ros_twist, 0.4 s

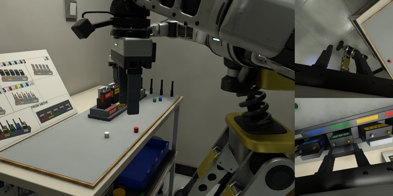R 452 -332 930, 0 0 -100, 34 94 0, 44. L 350 336 1039, 0 0 -100, 33 -94 0, 54. Base. Camera 312 781 1180, 1 -96 -28, -100 -2 4

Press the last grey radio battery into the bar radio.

right_twist: {linear: {x: 0.000, y: 0.000, z: -0.027}, angular: {x: 0.00, y: 0.00, z: 0.00}}
right_gripper: {position: 0.034}
left_twist: {linear: {x: 0.000, y: 0.000, z: 0.000}, angular: {x: 0.00, y: 0.00, z: 0.00}}
left_gripper: {position: 0.054}
cmd_vel: {linear: {x: 0.000, y: 0.000}, angular: {z: 0.000}}
